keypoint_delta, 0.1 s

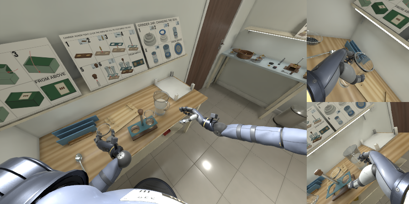R 183 553 387, -92 37 14, 16 0 99, 89, tips 15 -5 124, 21 99 125, 4 98 125, -12 99 122, -27 95 107. L -285 585 281, -22 35 91, 97 0 24, 60, tips 15 -14 124, 21 -92 128, 4 -86 126, -12 -87 121, -28 -88 109. Base. Head 11 48. Camera 778, 0 74 67, 100 0 0

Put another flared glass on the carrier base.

R500500500501499504500499495t500500500i500499500m500500500r500499500l499503498 L529488521520498494546498520t501482497i500502500m501515497r500500500 B500500500
